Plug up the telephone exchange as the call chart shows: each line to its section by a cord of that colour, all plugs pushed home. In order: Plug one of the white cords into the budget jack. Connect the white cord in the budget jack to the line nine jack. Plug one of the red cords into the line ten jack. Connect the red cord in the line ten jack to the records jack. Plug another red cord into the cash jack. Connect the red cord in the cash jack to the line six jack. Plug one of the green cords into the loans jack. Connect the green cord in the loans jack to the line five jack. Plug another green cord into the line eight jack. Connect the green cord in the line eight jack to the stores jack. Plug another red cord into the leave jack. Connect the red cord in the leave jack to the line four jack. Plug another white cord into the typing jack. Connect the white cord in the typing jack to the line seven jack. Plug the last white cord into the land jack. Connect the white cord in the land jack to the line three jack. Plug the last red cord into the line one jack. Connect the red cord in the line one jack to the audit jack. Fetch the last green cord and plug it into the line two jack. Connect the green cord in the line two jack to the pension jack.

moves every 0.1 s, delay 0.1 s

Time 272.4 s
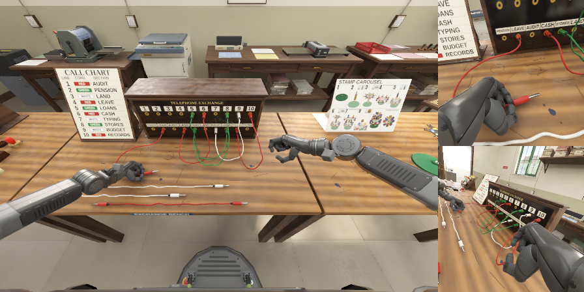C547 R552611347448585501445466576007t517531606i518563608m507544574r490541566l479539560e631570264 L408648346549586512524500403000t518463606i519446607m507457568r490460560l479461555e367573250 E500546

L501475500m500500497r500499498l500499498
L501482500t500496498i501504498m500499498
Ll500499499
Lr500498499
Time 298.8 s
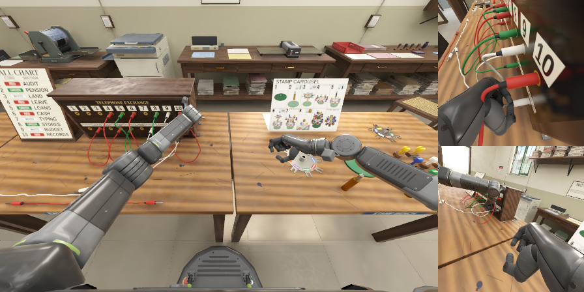C547 R552611347447585501445466576007t517531606i518563608m507544574r490541566l479539560e630570264 L448633399510588546597481517000t515463606i519447607m507455562r490457556l478458551e436587310 E500546

Le516511496
Le517509496
Li503513493e518508496
L499501502t504489494i502510494m500500502r500501501l500501501
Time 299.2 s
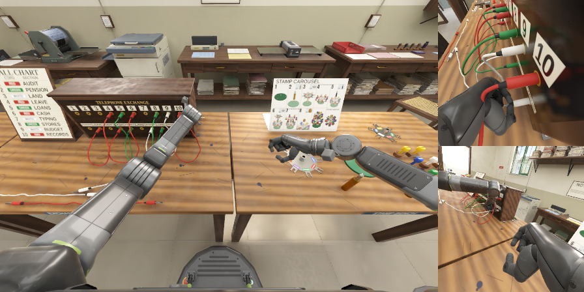C547 R552611347447585501445466576007t517531606i518563608m507544574r490541566l479539560e630570264 L447633399509588546597481517000t515463606i519447607m507455562r490457556l478458551e442592307 E500546

L499501501t503497498i500501498m500501506r500502503
L499501500t503504500i499492500m499500507r500503506l501503505
L499500499t503506501i499490501m499501505l501501505
R497500499 L498496493t502506502i498490501m500502505r500501504l501501504
